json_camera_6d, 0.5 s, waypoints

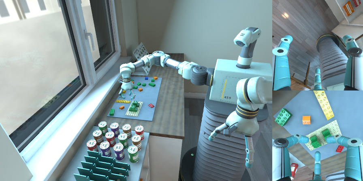R -58 55 1330, 7 85 53, 96 -20 18, 51, tips 0 -34 135, 29 17 135, -29 17 135. L 370 203 629, 7 85 51, -89 -18 42, 142, tips 0 82 147, 71 -41 147, -71 -41 147. Base. Camera 841, -7 -86 -51
{"right": {"position": [-0.058, 0.055, 1.330], "rotation": [-0.260, -0.493, 0.830, 0.963, -0.196, 0.185], "gripper": 0.051, "thumb": [0.000, -0.034, 0.135], "index": [0.029, 0.017, 0.135], "middle": [-0.029, 0.017, 0.135]}, "left": {"position": [0.370, 0.203, 0.629], "rotation": [-0.447, 0.488, -0.750, -0.892, -0.177, 0.416], "gripper": 0.142, "thumb": [0.000, 0.082, 0.147], "index": [0.071, -0.041, 0.147], "middle": [-0.071, -0.041, 0.147]}, "base": [0.000, 0.000, 0.000]}

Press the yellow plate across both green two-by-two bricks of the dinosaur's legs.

{"right": {"position": [-0.078, 0.041, 1.356], "rotation": [0.385, -0.511, 0.768, 0.920, 0.147, -0.364], "gripper": 0.052, "thumb": [0.000, -0.034, 0.135], "index": [0.029, 0.017, 0.135], "middle": [-0.030, 0.017, 0.134]}, "left": {"position": [0.370, 0.203, 0.629], "rotation": [-0.447, 0.488, -0.750, -0.892, -0.175, 0.417], "gripper": 0.142, "thumb": [0.000, 0.082, 0.147], "index": [0.071, -0.041, 0.147], "middle": [-0.071, -0.041, 0.147]}, "base": [0.000, 0.000, 0.000]}
